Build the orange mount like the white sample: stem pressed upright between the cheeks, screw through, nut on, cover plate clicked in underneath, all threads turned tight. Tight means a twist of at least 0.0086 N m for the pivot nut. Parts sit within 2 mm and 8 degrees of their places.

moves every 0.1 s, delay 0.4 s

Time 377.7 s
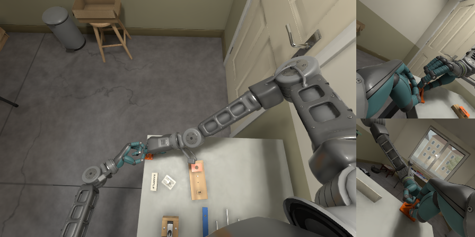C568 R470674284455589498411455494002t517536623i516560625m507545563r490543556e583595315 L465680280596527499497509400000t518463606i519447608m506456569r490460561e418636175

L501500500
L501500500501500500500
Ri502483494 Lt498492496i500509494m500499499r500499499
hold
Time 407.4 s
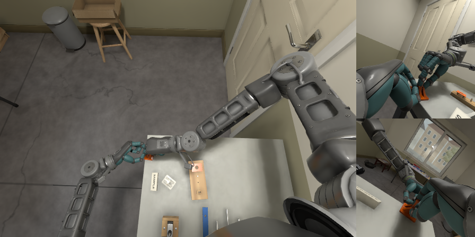C568 R470674283460592501408461506002t517536623i517560625m507545562r490543556e579592317 L465680280592539493479534408000t518461605i519447608m507455563r490458556e418636182

Li500498500
L500501499499500500500
L500501499493498500500
L500501500487496501500i500501500
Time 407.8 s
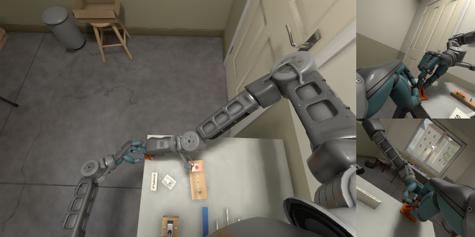C568 R470674283461592501408461506002t516536624i516560625m507545562r490543556e579592317 L465680280592539493479534408001t518465606i518443607m507456564r490459557e418636182

L500500500485495501500e486490494
L500500500484495501500i500499500m500500501
L500500499484495501500m500500503r500500502
L500500499484494502500t500501501m500500506r500501505
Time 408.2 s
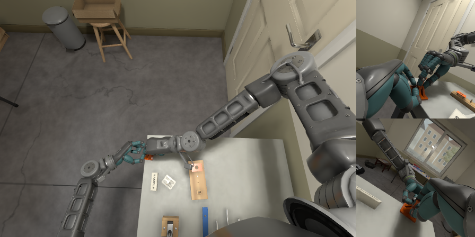C568 R470674283461592501408461506001t516536624i516560625m507545562r490543556e579592317 L465680280592539492480527406002t518465605i518441607m507456564r490459557e417635181

L500500500484494503500i500499500m499500506r500501506
L500500500484495503500m499500506r500501505
L501500500484495503500r500500504
L501500499485495503500
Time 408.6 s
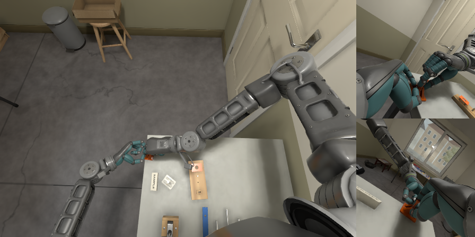C568 R470674283461592501408461506001t516536624i516560625m507545562r490543556e579592317 L465680280592538490487504401002t518465605i518440607m507456566r490459559e411631179

L501500499491497502500m500500501
hold
hold
L501501500499500500500t500496501i500505501m500500501
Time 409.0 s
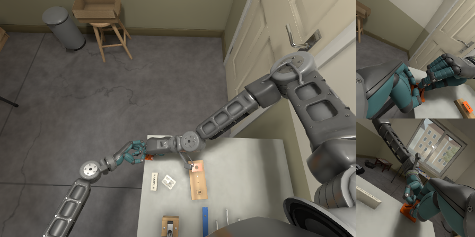C568 R470674283461592501408461506001t516536624i516560625m507545562r490543556e579592317 L465680280591540488495480402003t517466606i518439608m506457573r490460565e405626179

L501501500498500500500i500505500
L501500500498500500500i500505500
L502501499500500500500i501505500
L502501499506502499500t500503500i500505500
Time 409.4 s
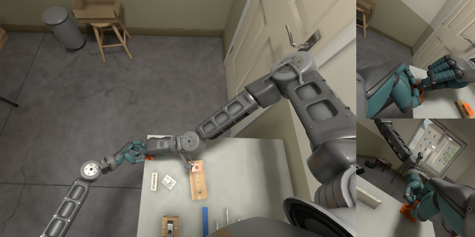C568 R470674283461592501408461506001t516536624i516560625m507545562r490543556e579592317 L465680280591541487497475403003t518466606i518440608m506457573r490460566e403624180

L502500499513504497500t500502499i500501499
L502500500516505496500t501497498i501504498m500500499r500500498
L501500499517505497500t501493497i501506496m500500497r500500497
L501500500517505497500t501493497r500500497
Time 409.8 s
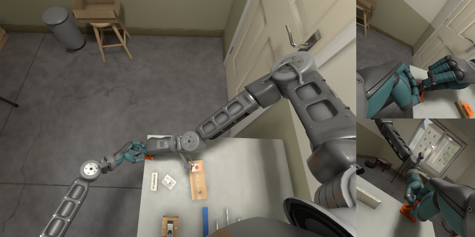C568 R470674283461592501408461506002t516536624i516560625m507545562r490543556e579592317 L464680280590541487497475403000t517463607i519446608m506457574r490460566e402624180

L501500499517506498500i501507496m500500497r500500497
L501500499517506498500m500500497r500500497
L501500499517505498500m500500497r500500497
L501500499517505499500m500500497r500500497
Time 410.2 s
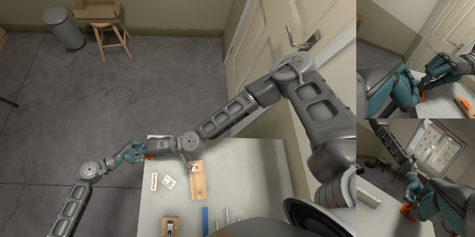C568 R470674283461592501408461506002t516536624i516560625m507545562r490543556e579592317 L464680280592539490489501401000t518463606i519447608m506457571r490460563e410630179

L501499499515505499500m500500497r500499497e508505507
L501500499509503500500
L501500499504501500500t500494497m500500497r500499498
hold
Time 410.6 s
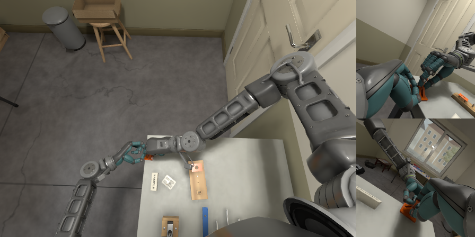C568 R470674283461592501408461506002t516536624i516560625m507545562r490543556e579592317 L465680280592539492482523404000t518462606i519447608m506457568r490460560e415634180

Lm500499498r499499499
Lt500496498i501505497r500499499
Lt500499499i500502499m500500501r500500501
L501500499499501500500t500501500i500499500
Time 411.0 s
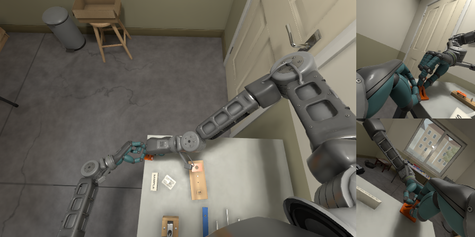C568 R470674283461592501408461506002t516536624i516560625m507545562r490543556e579592317 L465680280592539494479534408000t518461605i519447608m506457565r490458557e417635182

Lt500503500i500497500r500501501
Lt500506500i499495500
Lt500503500
Li499496500
Li499497501
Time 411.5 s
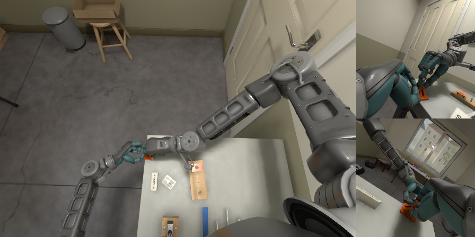C568 R470674283461592501408461506002t516536624i516560625m507545562r490543556e579592317 L465680280592539493479534408000t518462605i519447608m506456564r490458557e417635182

L500501500499499500500
L500501500493498501500i500500501
L500501499487496501500i500501500
L500500499484495501500
